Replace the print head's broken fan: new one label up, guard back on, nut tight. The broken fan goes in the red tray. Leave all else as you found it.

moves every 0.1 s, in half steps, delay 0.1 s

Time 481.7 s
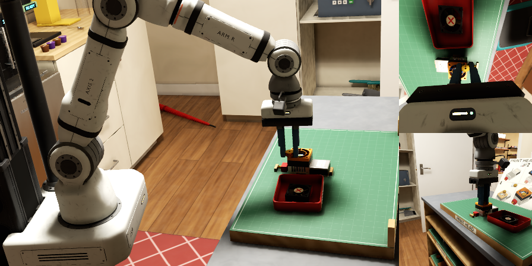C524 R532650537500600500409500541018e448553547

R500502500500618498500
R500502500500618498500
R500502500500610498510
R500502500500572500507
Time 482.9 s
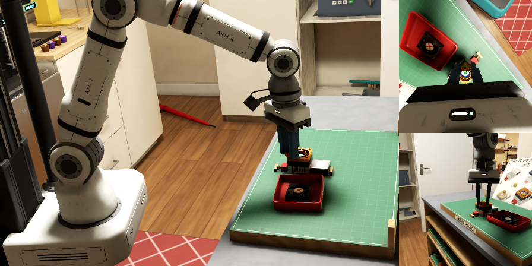C524 R532650537500600500434500575025e448553547

R500502500500382500500
R500502500500382502500
R500502500500382502500
R500502500500382500500
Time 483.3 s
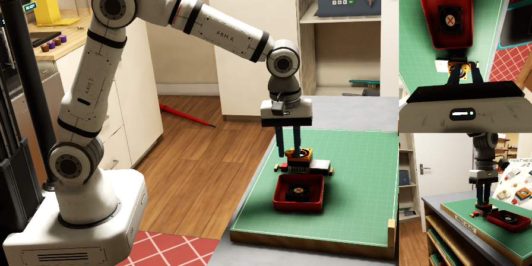C524 R532650537500600500400500502025e448553547

R498502500500382500500
R498502500500382500500
R500502500500382500500
R500502500500382500500
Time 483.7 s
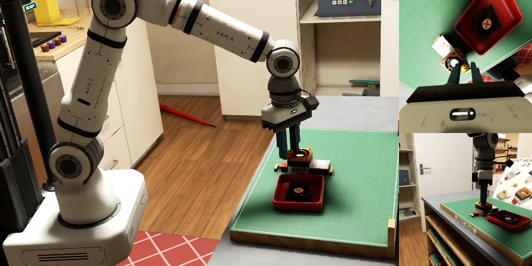C524 R532650537500600500432500427025e448553547

R500502500500382502500
R500502500498382502500
R500502500500382500500
R498502500500382500500
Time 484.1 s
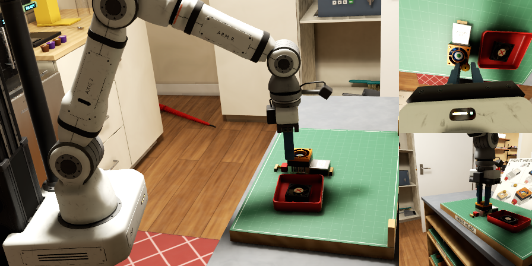C524 R532650537500600500508500400025e448553547

R500502500500382500500
R500502500500382500500
R500502500500382500500
R500502500498382500500
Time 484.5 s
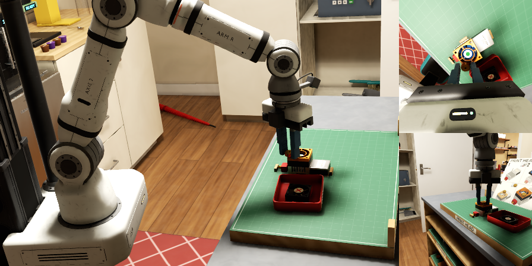C524 R532650537500600500580500439025e448553547

R500502500498382500500
R500502502500382500500
R498502500500382502500
R500502500500382500500
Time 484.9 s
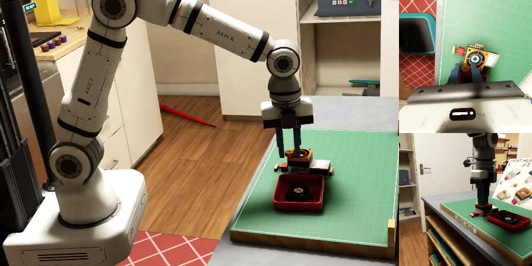C524 R532650537500600500598500518025e448553547

R500502500500382500500
R500502500500382500500
R500502500500390500500
R500502500500428500500
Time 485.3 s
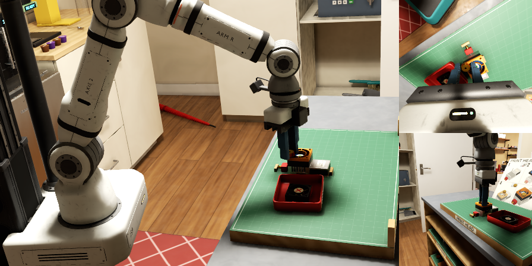C524 R532650537500600500552500585025e448553547

hold
hold
R500502500500500500475
hold
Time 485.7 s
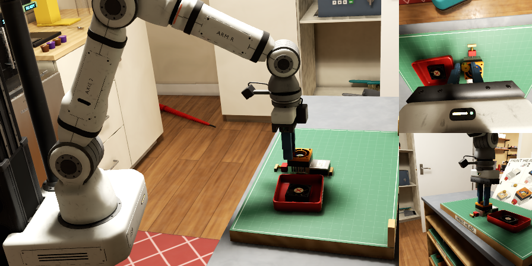C524 R532650537500600500533500594025e448553547

hold
hold
hold
hold
R500504500500548500500
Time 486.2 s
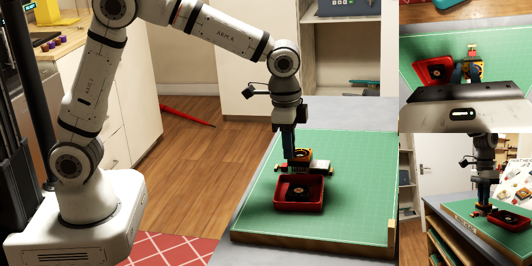C524 R532650537500600500533500594018e448553547

R500504500500594500500
R500504500500616500500
R500504500500616500500
R500504500500618500500
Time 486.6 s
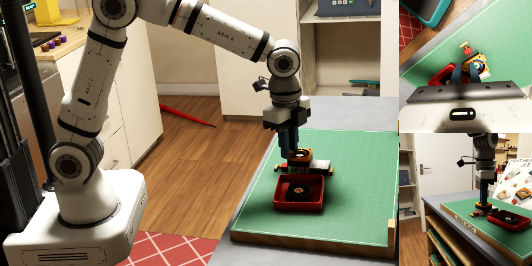C524 R532650537500600500587500549018e448553547

R500504500500618500500
R500504500500618500500
R500504500500618500500
R500504500500618500500
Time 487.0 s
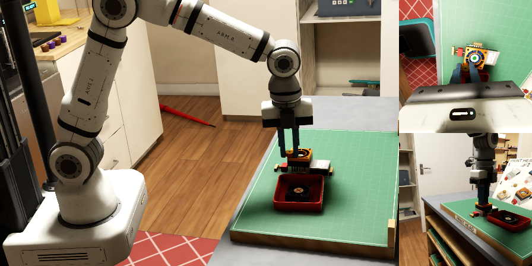C524 R532650537500600500595500468018e448553547

R498504500500618498500
R498504500500618498500
R500504500500618500500
R500504500500618500500
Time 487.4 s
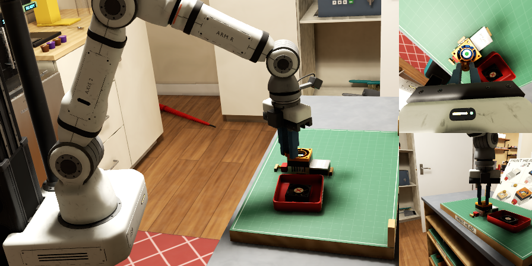C524 R532650537500600500540500408018e448553547

R500504500500618500500
R500504500500618498500
R500504500500618500500
R498504500500618500500
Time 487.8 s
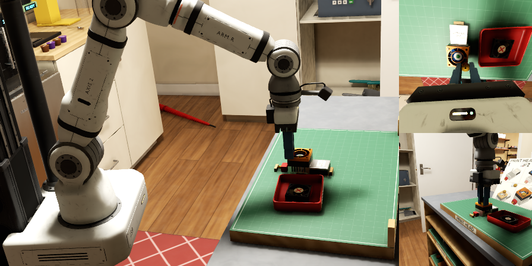C524 R532650537500600500459500409018e448553547

R498504500500618500500
R500504500500618500500
R500504500500618498500
R500504500500618498500
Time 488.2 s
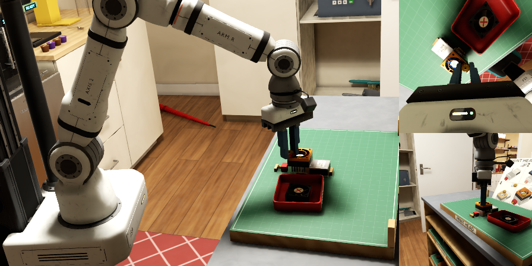C524 R532650537500600500405500469018e448553547

R500504500500618500500
R500504500500618500500
R500504500500618498500
R500504500500618498500
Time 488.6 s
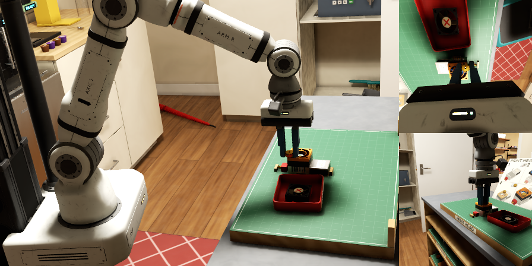C524 R532650537500600500413500550018e448553547

R500504500500618498500
R500504500500618500500
R500504500500612500510
R500504500500572500507
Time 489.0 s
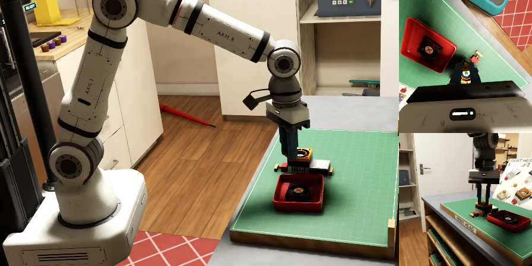C524 R532650537500600500477500597018e448553547

R500504500500530500500
hold
R500500500498492498500
R500500500498452500500
